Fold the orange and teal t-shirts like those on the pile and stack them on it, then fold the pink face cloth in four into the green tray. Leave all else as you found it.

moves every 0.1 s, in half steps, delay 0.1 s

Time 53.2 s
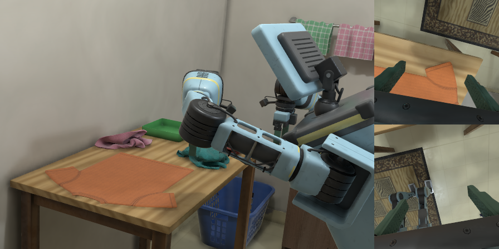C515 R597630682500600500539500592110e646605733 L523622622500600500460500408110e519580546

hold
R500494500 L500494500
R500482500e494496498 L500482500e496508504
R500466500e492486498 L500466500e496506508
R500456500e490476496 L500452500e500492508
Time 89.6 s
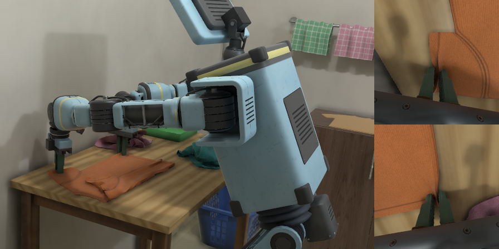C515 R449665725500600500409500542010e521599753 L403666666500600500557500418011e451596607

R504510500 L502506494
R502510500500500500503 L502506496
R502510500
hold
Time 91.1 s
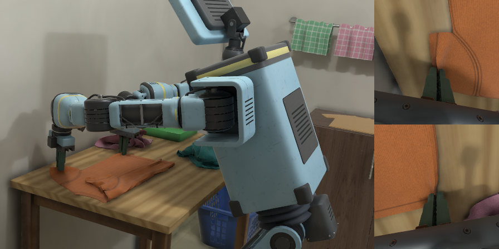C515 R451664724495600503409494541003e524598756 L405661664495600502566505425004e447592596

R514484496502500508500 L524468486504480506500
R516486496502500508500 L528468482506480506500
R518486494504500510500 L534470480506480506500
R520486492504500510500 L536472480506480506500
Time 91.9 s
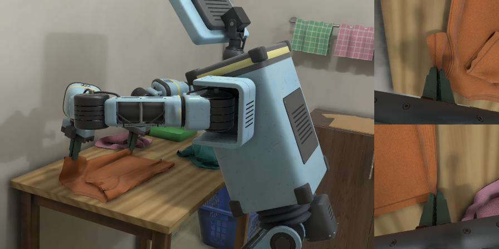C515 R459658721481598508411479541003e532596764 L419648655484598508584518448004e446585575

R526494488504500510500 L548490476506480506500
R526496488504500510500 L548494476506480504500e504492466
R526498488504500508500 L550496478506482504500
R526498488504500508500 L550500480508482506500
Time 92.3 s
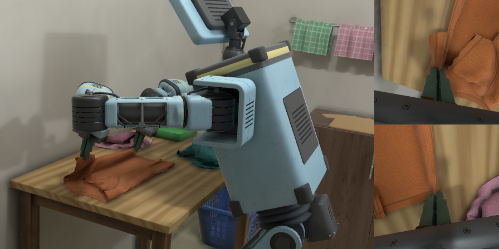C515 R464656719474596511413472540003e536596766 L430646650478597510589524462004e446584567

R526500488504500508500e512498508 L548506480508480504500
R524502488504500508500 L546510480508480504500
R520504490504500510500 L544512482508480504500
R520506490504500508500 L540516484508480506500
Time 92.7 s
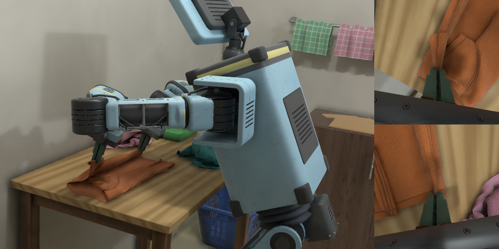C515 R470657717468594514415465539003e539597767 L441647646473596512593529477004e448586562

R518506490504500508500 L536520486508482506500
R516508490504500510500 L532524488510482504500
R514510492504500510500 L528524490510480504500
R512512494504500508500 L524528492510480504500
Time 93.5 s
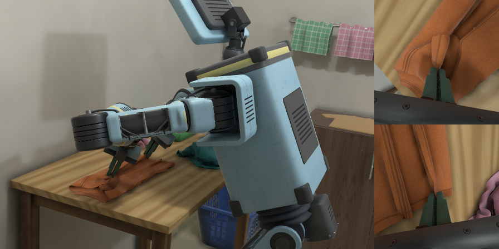C515 R475661713455587519421451537003e542602767 L452658642462591516592537508004e450596560

L502508500502496500500
L500500500
hold
hold
R502500500500500500510 L502500500500500500510
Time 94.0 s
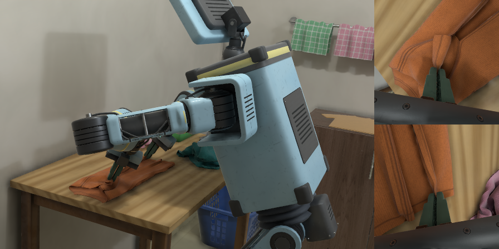C515 R475661713454587520421450536003e542602767 L452660642461591517592537511004e450597560

R502500500500500500512 L504498500500500500511
R504498498
R504498498500500500507 L504498500500500500507
R502498498 L506498498
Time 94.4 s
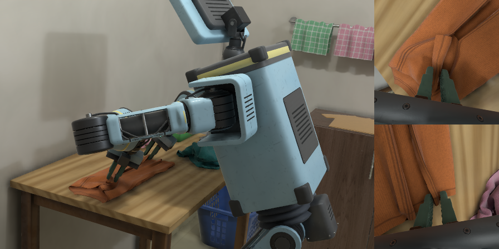C515 R476661713454587520421450536022e542602767 L453659642461591517592537511022e450597560

R504496500500500500504 L506498498500500498504
R510486496498500494500 L512488496496502494500
R516478494496500490504 L520476496494504490504
R520472492494500488500 L526472496492504486500
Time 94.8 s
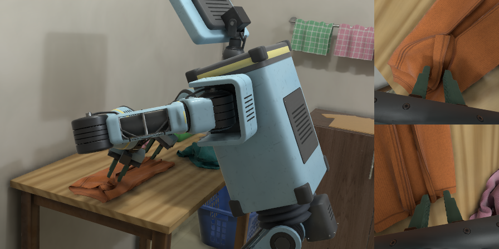C515 R478658712457589519420453537030e542600768 L456657641465592515594534509030e449596560

R522472496494502486500 L524470498492504484500
R520470502490510482500 L512468510492498484500
R522466508486518478500e504470512 L498464524494492482500
R524464512484520478500 L492460532494490480500
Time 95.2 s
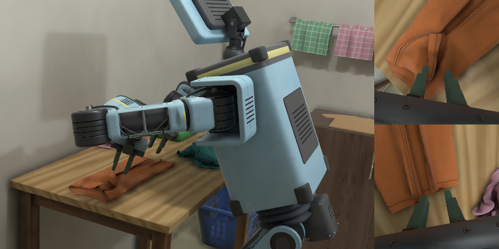C515 R483652712471595514417467545030e542596769 L459650643477597510597523509030e448592564

R524462514484522478500 L492460532494490480500
R524462512484522476500 L494460532494490480500e492474538
R524462510484522476500 L494460530492490480500
R524462510486522476500 L492458530492490480500
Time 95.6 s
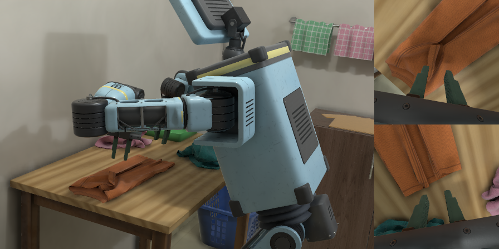C515 R488643715489599506422488561030e544591772 L457641650491600503598508516030e446587572

R524464510486520478500 L494462528494490482500
R514478506492512486500 L496478518498494488500
hold
R500500498 L500500500500500500500
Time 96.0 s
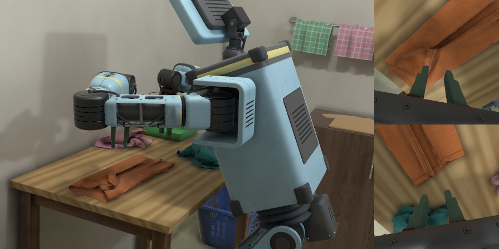C515 R492638716500600500428500569030e545589772 L456636654500600500598500520030e445585577

hold
hold
B497495500
B493487500
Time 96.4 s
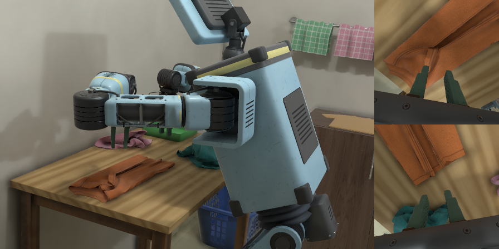C515 R492638716500600501428500569030e546589773 L457636654500600500598500520030e446585578

B488479500
L504498504 B485474500
B483472500
B484473500
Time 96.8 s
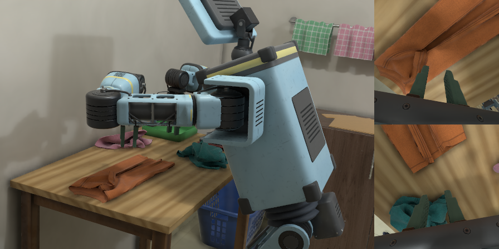C515 R502638724500600500428500569030e556589780 L467636662500600500598500520030e456585585

B487477500
B492485499
hold
hold
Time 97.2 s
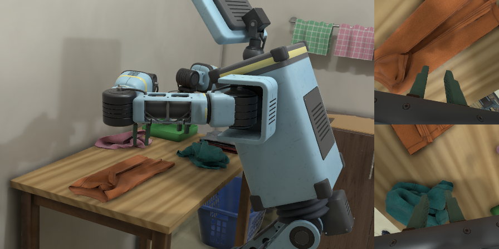C515 R509638729500600500428500569030e562589785 L474635667500600500598500520030e462585590

hold
hold
hold
hold
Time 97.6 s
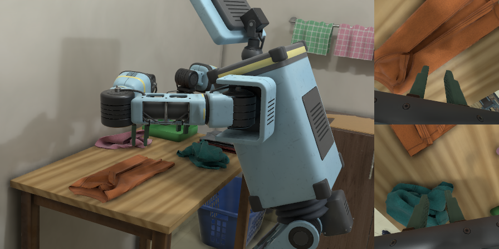C515 R508638728500600500428500569030e562589784 L473636666500600500598500520030e462585589

hold
hold
R496504488500514504500 L496504520500488500500
R494510478500528506500 L492510540498478498503
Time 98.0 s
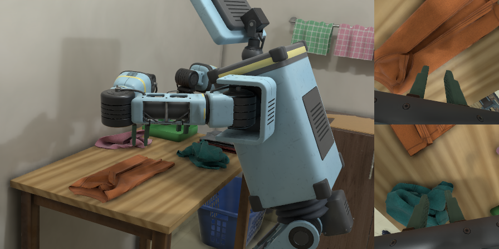C515 R508638727499600501431499572030e561589784 L472636668500600500597500523030e462585591

R490512474500532508500 L490512548498474498500
R490512474498532508503 L490512546498474498500
R492512474498532508500 L490512546500474498500
R492510474500532508500 L490512546500474500500
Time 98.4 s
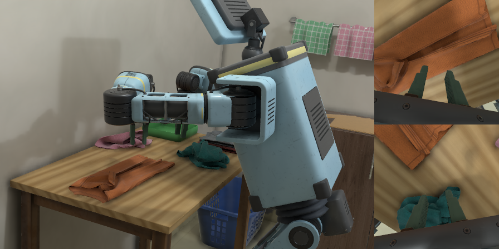C515 R506641722493600501450496587033e558592782 L470638678502600499591499542033e462586602

R490510474500532508500 L490512546500474500500
R490512474500532508500 L490512546498474498500
R492512474500534510500 L490510546498474498500
R492510476498534510503e480508484 L490510546500474500503
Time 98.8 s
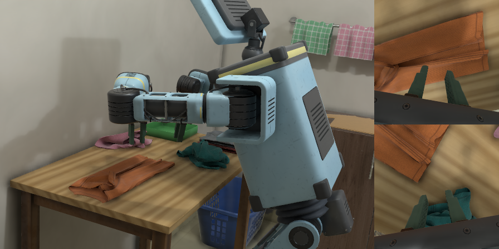C515 R504644716487599504473493596033e554595779 L468641688503600498581499559033e464588612

R492510476498532508500 L490512546500474500500
R492510474500532508500 L490512546500474500500
R492512474500532508500 L490512546498474498500
R492514476498532508500 L492514548498474498500
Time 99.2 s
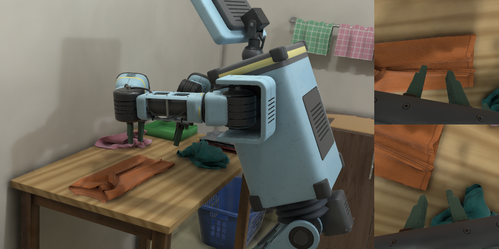C515 R502646711482598507498492600036e549598775 L466643698504600498568499574036e467589622

R490522480496532506500 L500526550498476498500
R490530484496534504500 L510538550498480500500
R490534484494534504500 L516544548498480500500
R490534482494532504500e492524484 L516544550498480498500
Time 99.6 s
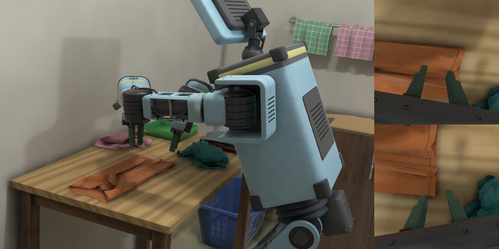C515 R500652707481598509524496597036e546604771 L467651709506600497554500584036e473592634

R488534482494532504500e492524484 L516544550498480498500
R490532486494530504500e494526484 L514540546498482498500
R494520492496518504500 L508528528500488500500
R498506496
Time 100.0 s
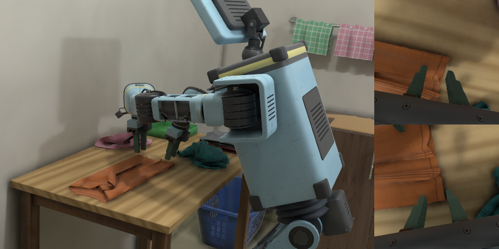C515 R498658704480598509543501590036e545608768 L470659718508600496543500590036e482596645

hold
R500500500500500500500
L500502500
R500508502496500502500 L500508502496502502500
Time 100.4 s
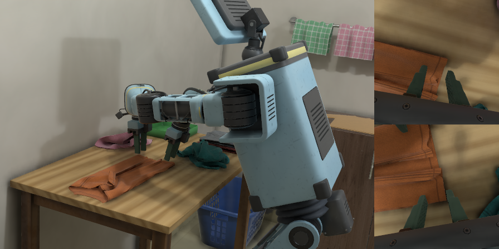C515 R498658704479597509543501590036e545608768 L470659718508600497543500590036e482596645

R500514500492498504500 L500516502492502502500
R502518500490498504500 L502520502490500504500
R500518502490498504500 L500520500490500504500
R500518502490500504500 L500516498492500504500
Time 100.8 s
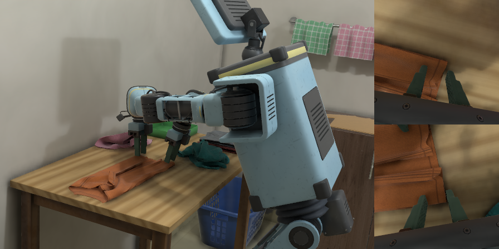C515 R498662704476597502542508590036e549611771 L470663719505599490543507590036e486597650

R500516500492500504500 L500512498494500504500
R500510500 L500506500496500502500
R500504500498498502500
hold
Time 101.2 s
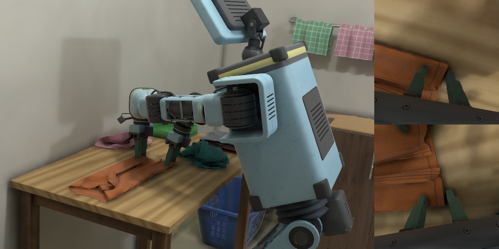C515 R498664704474597498541513590036e552612772 L470664718504599487543510590036e489597652

hold
R500502500 L500502500
hold
L500502500
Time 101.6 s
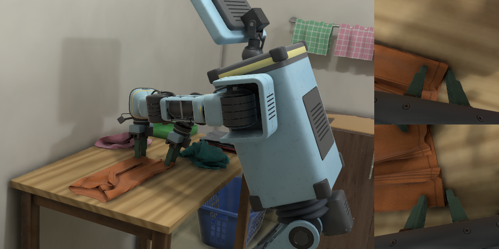C515 R498664704474597498541513590036e552612772 L470664718504599487543510590036e489597652

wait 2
R500504500
hold
R500504500
hold
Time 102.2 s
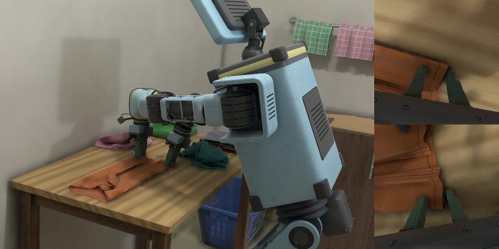C515 R498665704474597498541513590036e552613772 L470665718504599487543510590036e489597652

hold
R500504500
hold
R500506500
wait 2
R500506498500500500495 L498500498500500500492
R498506496500500500490 L498500498500500500490
R498506494498500500500 L498500496
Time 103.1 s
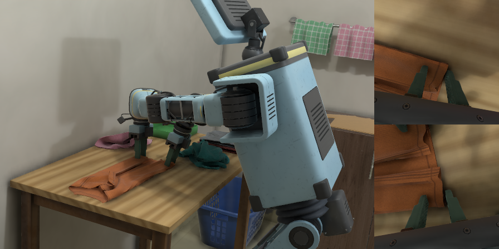C515 R498665704474597499541512590027e552613772 L470665718503599487543510590026e489597652

R496504492498500500490 L496502496500500500492
R496506492498500500490 L496502496
R496504494500500500497 L498502496500500500496
R498504496 L498500496
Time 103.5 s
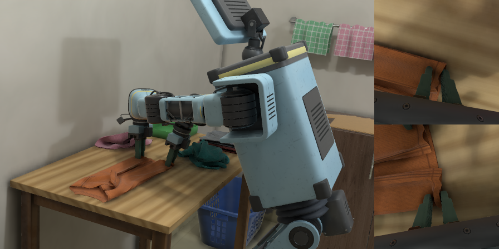C515 R497665703475597498541512590016e551613771 L469665717503599487543510590014e488598651

R498506496500500500492 L498500496500500500495
R498506496 L498500496
R498506496 L498502496
hold
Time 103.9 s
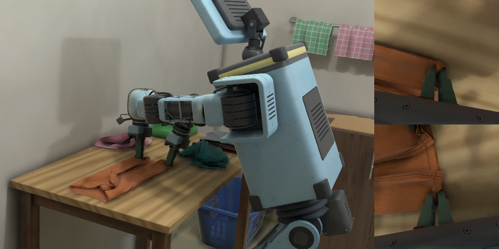C515 R497665702474597498541513590007e550613770 L469665716503599487543510590008e487598650

R500506500500500500503
R500506500500500500495 L498500500500500500495
R500506500500500500495
R500506500500500498495
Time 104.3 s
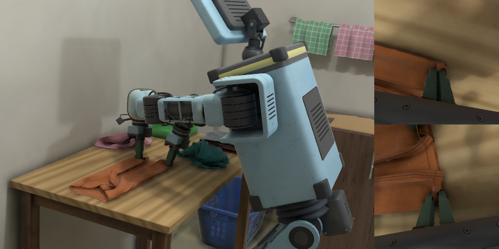C515 R497665702474597498541513590004e550613770 L469665716503599487543510590003e487598650

hold
hold
hold
R502506502500500500490
hold
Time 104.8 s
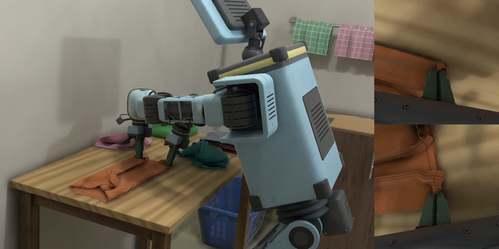C515 R497665702474597498541513590003e551613770 L469665716503599487543510590003e487598650

hold
hold
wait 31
R498488494504500498500 L496482494502500498500
R494470488506500496500e468482486 L492464486504500498500
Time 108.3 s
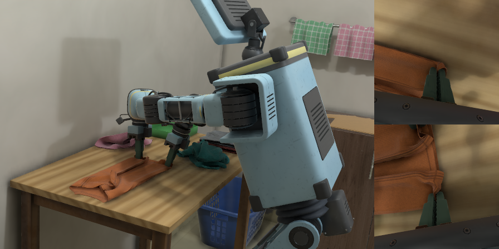C515 R497664701474597498541513590003e550613770 L469664716504599487543510590003e485597649

R492456482506500496500e462474484 L490456482506500498500
R492454482506502498500 L490458482506500498500
R492454484506502498500 L490456484506500496500
R492456484504500496500 L492458484506500496500
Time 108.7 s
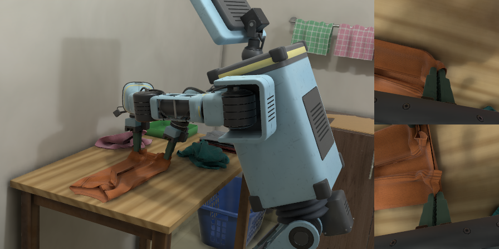C515 R495654698476597503542507590003e542608766 L466654712506600492543505590003e478593641

R490456480504500498500 L490458480506500498500
R490460476504502498500 L488458476504500498500
R488458476504502498500 L488458476504500498500
R488458476504500498500e466470472 L488458476504500498500
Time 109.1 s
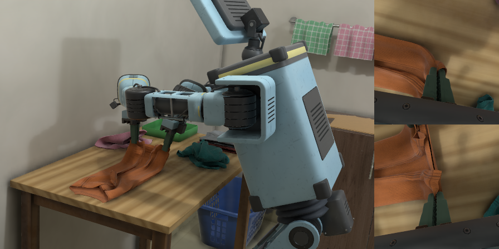C515 R493645693478597506543504590003e535604761 L464645707507600496543501590003e472589633

R488458476504500498500e464456474 L488460474504500498500
R488460474504500498500e464444474 L488460474504500498500
R486464470506500498500e464442470 L486466470504500496500
R482468466506502498500e464444462 L482468468506500496500
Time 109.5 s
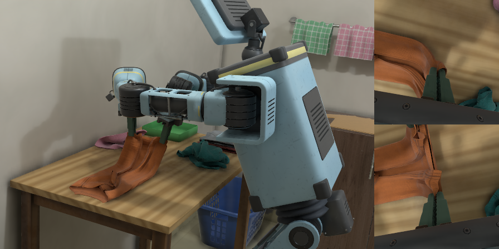C515 R490636687479597510543500590003e527593755 L461636702509600499543497590003e468586626

R480472464506502496500e466456456 L480474464506498498500
R482474466504500496500e472460460 L482474466506498498500
R490484478e484472476 L490484478504500498500
hold
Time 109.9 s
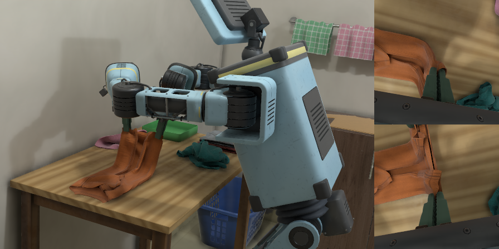C515 R487631681482597514543496590003e522584747 L458631695510599503543493590003e465584617

R500500502500500500500
R500500502 L500500502
hold
hold
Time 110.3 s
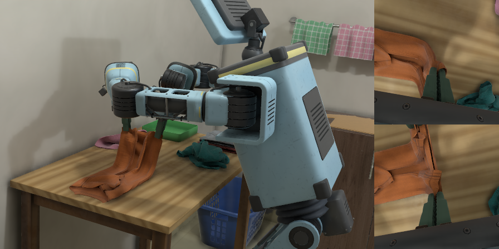C515 R487631681482597514543496590003e521584747 L458631695510599503543493590003e465584617

hold
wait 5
B500501500
B500502500
hold
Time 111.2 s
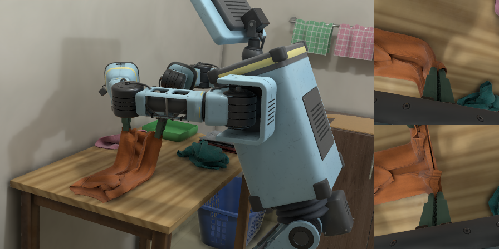C515 R487631680482597513543496590003e521584747 L458631695510599503543493590003e465584617

B500501500
B500502500
B500502500
B500503500
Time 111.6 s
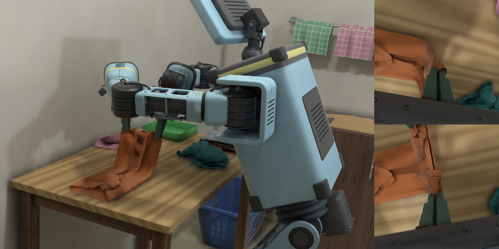C515 R487631680482597513543496590003e521584746 L457631694510599503543493590003e465584616

B500504500
B500505500
B500506500
B500507500
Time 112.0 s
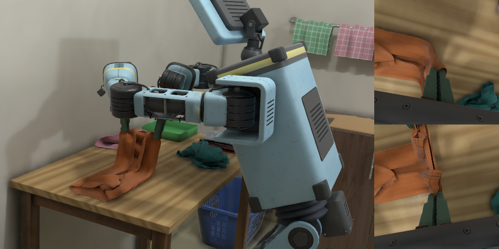C515 R486631678482597513543496590003e520584744 L457631692510599503543493590003e464584614

B500508500
B500508500
B500508500
B500509500
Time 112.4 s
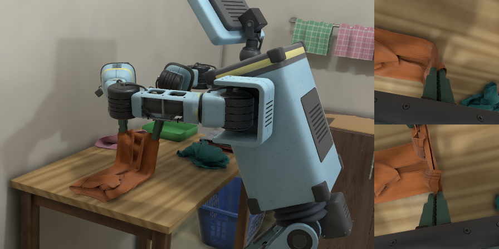C515 R484631675482597514543496590003e519584741 L455631689510599503543493590003e463584611

B500510500
B499510500
B499510500
B500511500
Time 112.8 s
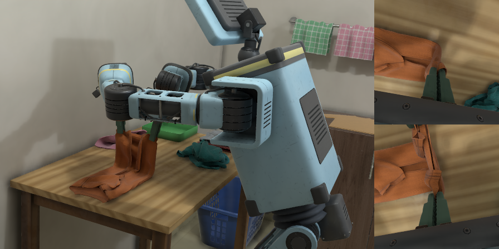C515 R483631670482597514543496590003e517584737 L454631685510599503543493590003e461584607

B500511500
B500511500
B500511500
B500510500
